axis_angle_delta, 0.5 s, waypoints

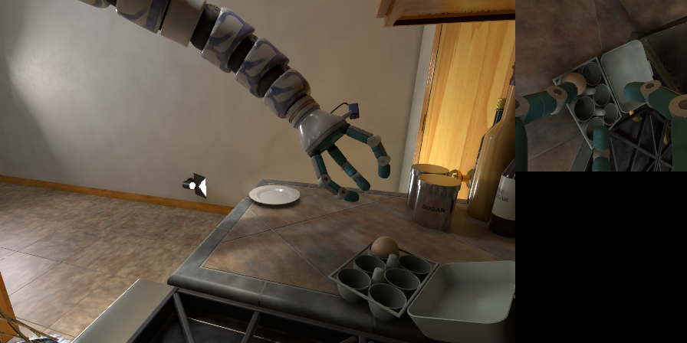R 850 -704 148, 33 -67 -66, -62 -68 38, 52, tips 0 -34 146, 29 17 146, -30 18 146. Camera 481 -1030 318, 43 85 -31, 89 -45 -1

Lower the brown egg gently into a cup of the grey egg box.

position: -0.1 0.2 1.2; rotation: 0.85 0.16 -0.51 0.2; gripper: 5.2; thumb: 0.0 0.0 0.0; index: 0.0 0.0 0.0; middle: -0.1 0.0 0.0
